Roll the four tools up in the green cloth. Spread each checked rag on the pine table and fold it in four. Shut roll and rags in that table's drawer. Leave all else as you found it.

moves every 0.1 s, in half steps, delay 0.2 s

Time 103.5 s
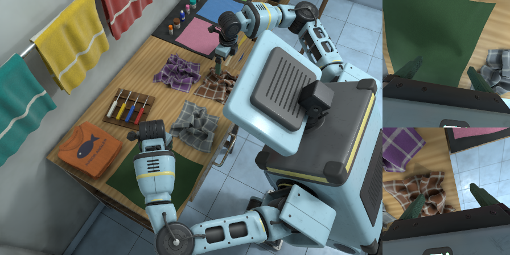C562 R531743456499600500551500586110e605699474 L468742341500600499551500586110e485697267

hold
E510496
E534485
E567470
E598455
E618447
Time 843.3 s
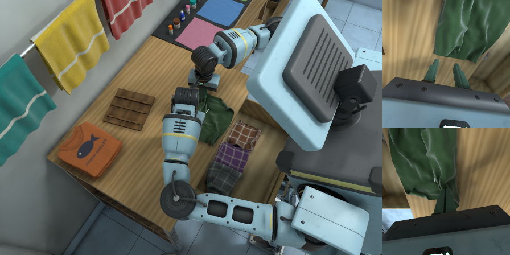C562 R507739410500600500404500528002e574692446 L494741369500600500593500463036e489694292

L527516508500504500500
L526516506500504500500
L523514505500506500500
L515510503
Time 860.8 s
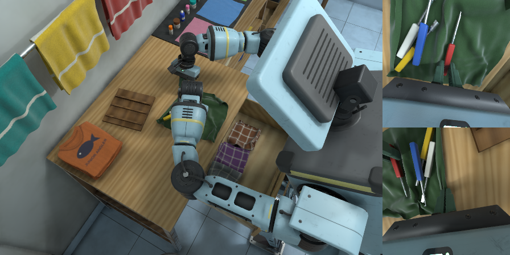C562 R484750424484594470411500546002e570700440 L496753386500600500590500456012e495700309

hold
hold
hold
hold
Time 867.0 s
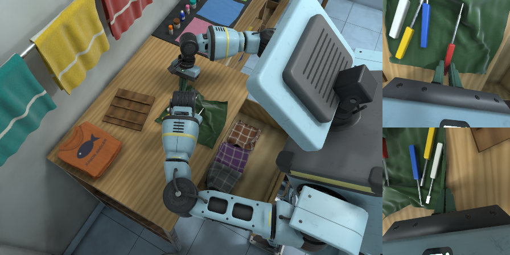C562 R484750424484594470411500546002e570700440 L491750376503600506583501445012e490698296

hold
hold
hold
hold
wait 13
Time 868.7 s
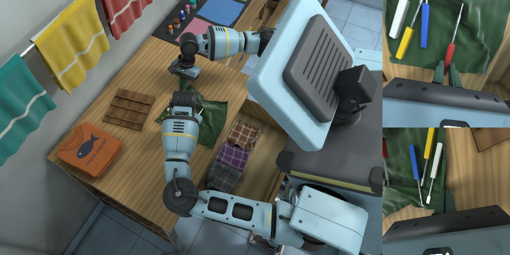C562 R484750424484594470411500546002e570700440 L492750376503600506583501445012e490698296

hold
hold
hold
hold
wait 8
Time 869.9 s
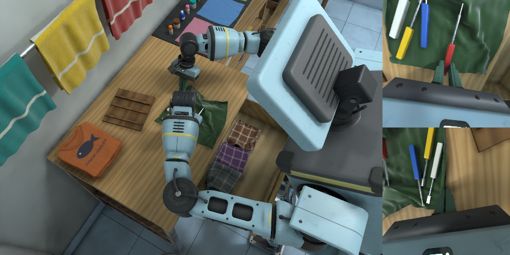C562 R484750424484594470411500546002e570700440 L492750376503600506583501445012e490698296

hold
hold
hold
hold
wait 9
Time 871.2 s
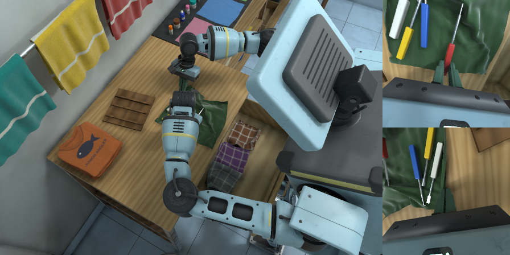C562 R484750424484594470411500546002e570700440 L492750376503600506583501445012e490698296

hold
hold
hold
hold
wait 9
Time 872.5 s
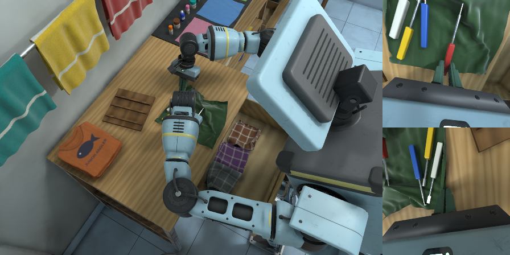C562 R484750424484594470411500546002e570700440 L492750376503600506583501445012e490698296

hold
hold
hold
hold
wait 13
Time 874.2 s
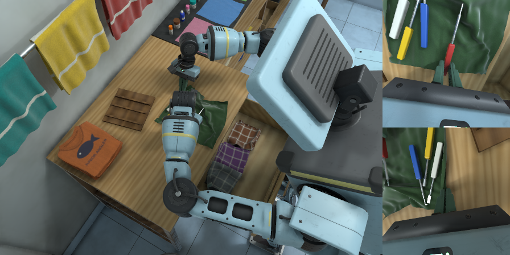C562 R484750424484594470411500546002e570700440 L492750376503600506583501445012e490698296

hold
hold
hold
hold
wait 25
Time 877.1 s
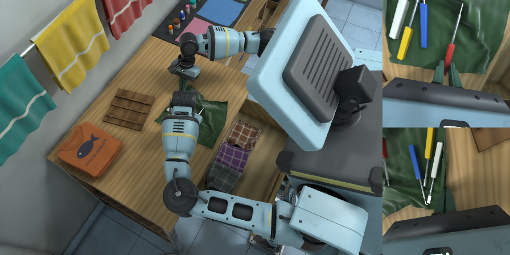C562 R484750424484594470411500546002e570700440 L492750376503600506583501445012e490698296

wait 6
R498504501505500497508 L500502500
R499506503511500494516 L500506500498500501500
R499506503512500493500 L500510500496500502500
R499504503513500495500 L501510502495500503500
R501490502513500495500 L501510502495500503500
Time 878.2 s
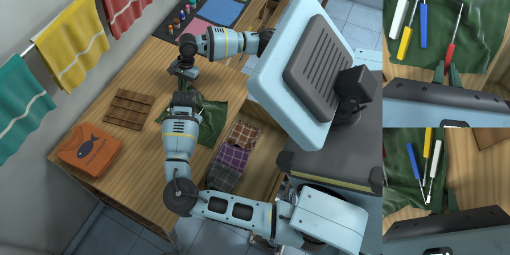C562 R484751424487596475411500546018e568699438 L491750376503600505583500445012e491699296

R503476501512500493500 L500510500496500502500
R506468499512500493500 L501510497496500502500
R510468497512500493503 L502506499496500502500
R521478488511500494500 L500502500
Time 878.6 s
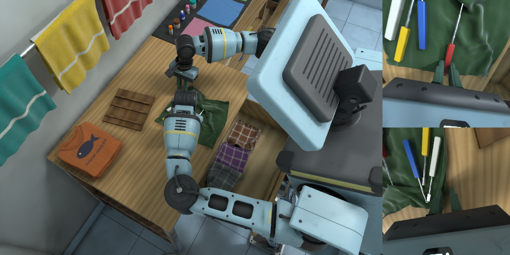C562 R485746424492599485411500546018e566695437 L492753376501600501583500445012e491699298

R534490479507500496500
R553498467507502496500
R566500457509502495500e533500535
R571498454509500495500e531498531
